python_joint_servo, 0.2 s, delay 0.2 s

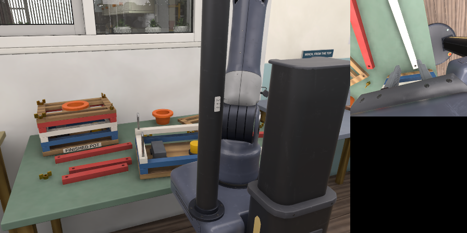R joints 38 21 115 1 44 -127, 308 -190 138, 0 1 -100, -100 3 0, 45. Torso joints 499. Base. Camera -546 417 549, 88 -33 -34, -35 -94 0
arm.servo_j([0.661, 0.363, 2.014, 0.015, 0.767, -2.211])
arm.gripper.move(0.045)
torso.move(0.499)
base.move(0.000, 0.000, 0.000)

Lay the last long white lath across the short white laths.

arm.servo_j([0.839, 0.483, 1.884, -0.002, 0.775, -2.415])
arm.gripper.move(0.048)
